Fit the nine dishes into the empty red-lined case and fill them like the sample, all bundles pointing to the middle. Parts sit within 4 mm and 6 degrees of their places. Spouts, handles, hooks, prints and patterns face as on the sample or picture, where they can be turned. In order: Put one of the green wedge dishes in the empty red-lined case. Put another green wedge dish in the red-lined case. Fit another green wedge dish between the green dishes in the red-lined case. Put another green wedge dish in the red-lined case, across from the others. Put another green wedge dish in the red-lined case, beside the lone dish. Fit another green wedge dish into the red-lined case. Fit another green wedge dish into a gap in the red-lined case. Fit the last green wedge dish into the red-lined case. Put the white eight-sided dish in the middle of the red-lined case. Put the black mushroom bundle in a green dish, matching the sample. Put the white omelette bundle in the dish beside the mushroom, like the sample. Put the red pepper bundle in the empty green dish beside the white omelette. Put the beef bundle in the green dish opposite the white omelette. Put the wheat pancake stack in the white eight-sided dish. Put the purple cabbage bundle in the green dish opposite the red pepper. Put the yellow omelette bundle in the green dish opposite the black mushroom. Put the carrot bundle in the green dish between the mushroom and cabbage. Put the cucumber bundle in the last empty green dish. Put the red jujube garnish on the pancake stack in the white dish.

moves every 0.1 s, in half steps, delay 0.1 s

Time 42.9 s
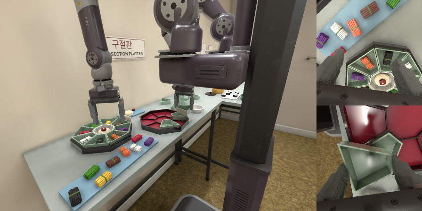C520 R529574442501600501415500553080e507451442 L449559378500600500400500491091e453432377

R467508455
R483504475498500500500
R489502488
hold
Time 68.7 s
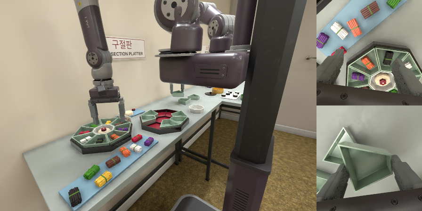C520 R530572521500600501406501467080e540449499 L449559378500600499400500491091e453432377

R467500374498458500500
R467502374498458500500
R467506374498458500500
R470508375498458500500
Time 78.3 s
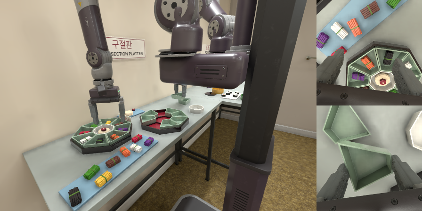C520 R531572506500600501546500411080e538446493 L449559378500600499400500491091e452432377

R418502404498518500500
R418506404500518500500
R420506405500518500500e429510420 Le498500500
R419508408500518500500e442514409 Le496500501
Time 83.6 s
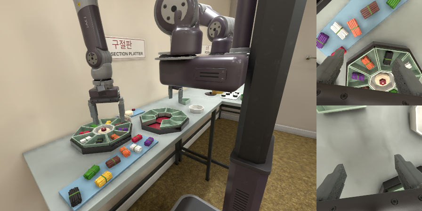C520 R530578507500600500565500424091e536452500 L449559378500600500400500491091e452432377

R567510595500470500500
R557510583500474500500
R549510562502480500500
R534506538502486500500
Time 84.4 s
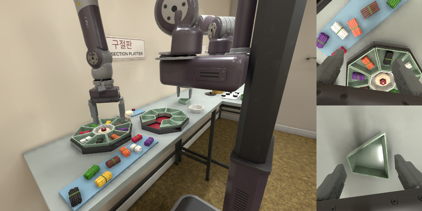C520 R546582530500600500583500444091e552458509 L449559378500600500400500491091e452432377

R502498498
hold
hold
R500498498
R499498496
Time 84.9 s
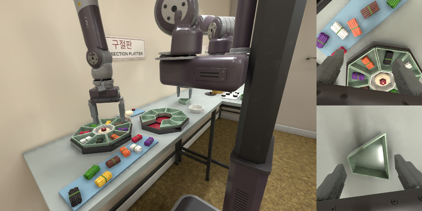C520 R546582530500600500583500444091e552458509 L450559378500600500400500491091e452432377

R499498496
hold
hold
R500510498
R498520498500502498500
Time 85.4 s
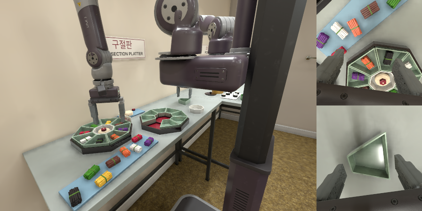C520 R546582530500600500583500444091e551459509 L449559378500600500400500491091e452432377

R498524498
R500522500500500500500
R502514498
hold
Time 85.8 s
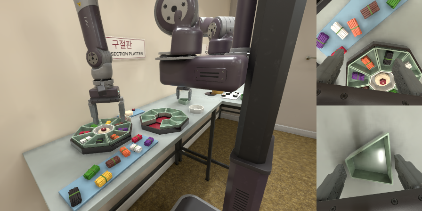C520 R546588530501600500583499444091e551464510 L449559378500600500400500491091e452432377

hold
hold
R500498498500500500484
hold
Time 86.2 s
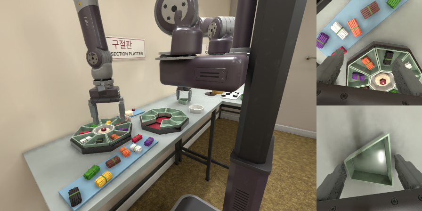C520 R546588530500600500583499444091e551464510 L449559378500600500400500491091e452432377

hold
hold
R502490500
R502474500500500500494
R499462496
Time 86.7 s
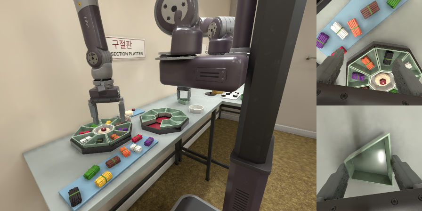C520 R546587530500600500583499444080e551461510 L449559378500600500400500491091e452432377

R498454490500504500500
R489454476500510500500
R476456452500520500500
R461462426500530502500
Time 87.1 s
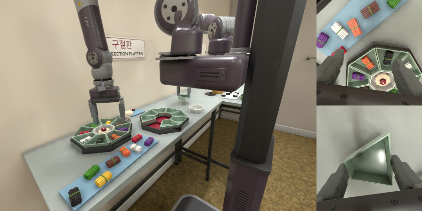C520 R544577526500600500579500439080e548451506 L450559378500600499400500491091e452432377

R449470404498540502500
R442480391498546500500
R441490387498546500500
R440496389498546500500
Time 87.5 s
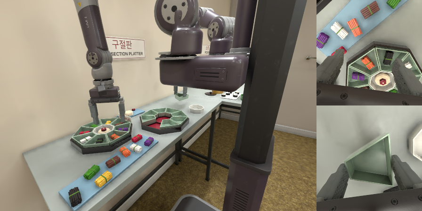C520 R533572505500600501557500418080e534445496 L449559378500600500400500491091e452432377

R440498389498548502500
R441498387498548502500
R441500385498546502500
R441500385496546503500
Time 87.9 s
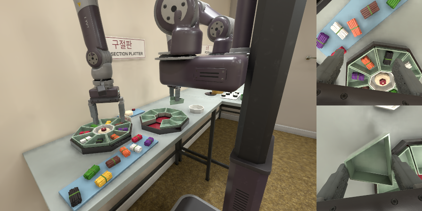C520 R520572481501600501524501403080e516445479 L449559378500600500400500491091e452432377

R441500387496548503500
R443502387496548501500
R443504387496548501500
R443506387496546503500
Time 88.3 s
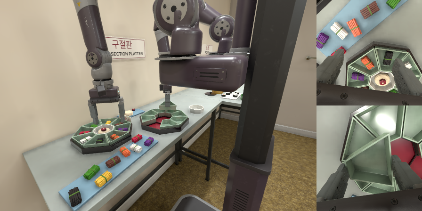C520 R507572456501600501488501401080e502445453 L449559378500600500400500491091e452432377

R444510391498546502500
R450512402498542500500
R458510419496534501500
R470508441498526502500
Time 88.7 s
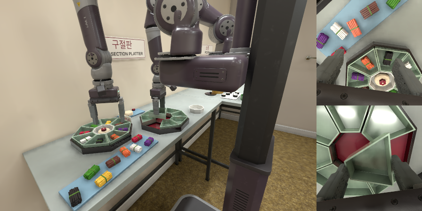C520 R495575434501600501456501410080e498448432 L449560378500600500400500491091e452432377

R483506463498516502500
R490502482498508500500
hold
hold
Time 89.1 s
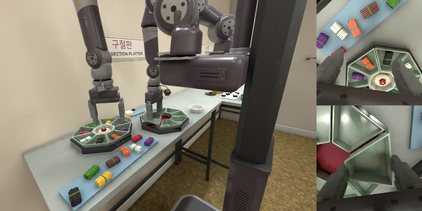C520 R491576427501600500447500415080e498449427 L449560378500600500400500491091e452432377

hold
hold
hold
R504500501
hold
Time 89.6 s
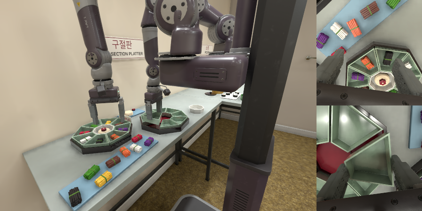C520 R491576427500600500447500415080e498449427 L449560378500600500400500491091e452432377

hold
hold
R503506504
R503516506
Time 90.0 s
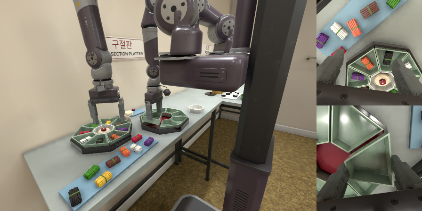C520 R491577427501600500447500415080e498450428 L449560378500600500400500491091e452432377

R503526504500500502500
R502532500
R502528500
R502522500
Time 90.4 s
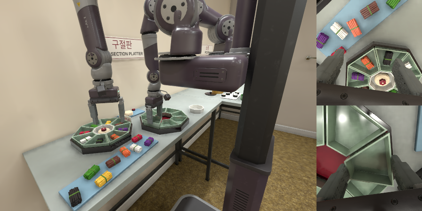C520 R491583427500600500447500415080e496456428 L449560378500600500400500491091e452432377

R504514499
R502508500
hold
hold
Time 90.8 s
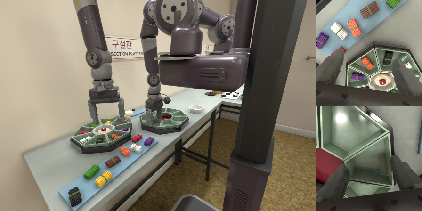C520 R491586427500600500447500415080e495459427 L449559378500600500400500491091e452432377

hold
R502500502500500500511
hold
hold
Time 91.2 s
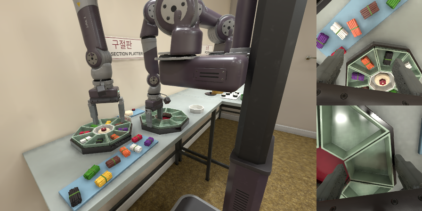C520 R491586428500600500447500416091e495459428 L449560378500600500400500491091e452432377

hold
R504492499
R504480501
R512472508500502500500
R528468519500504500500
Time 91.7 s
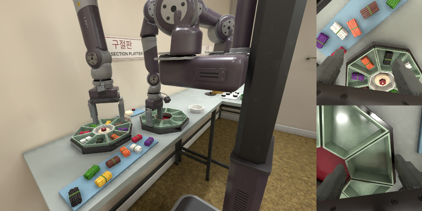C520 R491583428500600500446500416091e496455428 L449560378500600500400500491091e452432377

R548470536500504500500
R568476554500506500500
R582484566500508500500
R587492569500510500500
